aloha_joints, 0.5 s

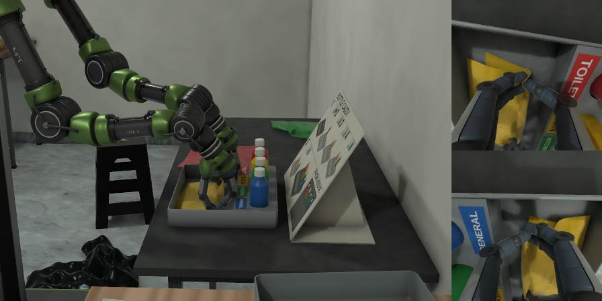R joints 12 16 82 12 -60 162, 628 -315 29, 0 0 -100, -100 -7 0, 0, tips 0 -2 141, 12 5 144, -12 8 146. L joints -35 34 54 -27 -57 -135, 633 -116 31, 1 0 -100, 100 2 1, 0, tips 0 5 141, 12 -8 145, -12 -8 145. Torso joints 649. Base. Camera 686 -1730 654, -3 95 -32, 100 3 0
[-0.615, 0.601, 0.941, -0.477, -0.990, -2.359, 0.00, 0.000, 0.005, 0.141, 0.012, -0.008, 0.145, -0.012, -0.008, 0.145, 0.203, 0.280, 1.439, 0.203, -1.048, 2.823, 0.00, 0.000, -0.002, 0.141, 0.012, 0.005, 0.144, -0.012, 0.008, 0.146, 0.649, 0.000, 0.000, 0.000]

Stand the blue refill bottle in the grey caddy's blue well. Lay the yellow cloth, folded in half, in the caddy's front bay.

[-0.618, 0.592, 0.961, -0.475, -1.002, -2.363, 0.24, 0.000, 0.024, 0.146, 0.012, -0.023, 0.146, -0.012, -0.024, 0.147, 0.203, 0.274, 1.458, 0.202, -1.060, 2.826, 0.26, 0.000, -0.025, 0.145, 0.012, 0.025, 0.147, -0.012, 0.024, 0.146, 0.649, 0.000, 0.000, 0.000]
